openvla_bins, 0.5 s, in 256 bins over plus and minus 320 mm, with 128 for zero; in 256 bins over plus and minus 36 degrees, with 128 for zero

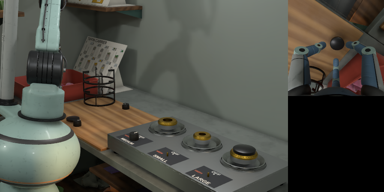R -440 17 2059, 0 96 28, -61 -23 76, 60, tips 0 -38 146, 33 19 147, -33 19 147. Base. Camera 673, 1 -96 -29

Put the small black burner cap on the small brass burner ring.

126 136 130 128 128 128 108 128 128 128 128 128 128 128 128 128 128 128 128
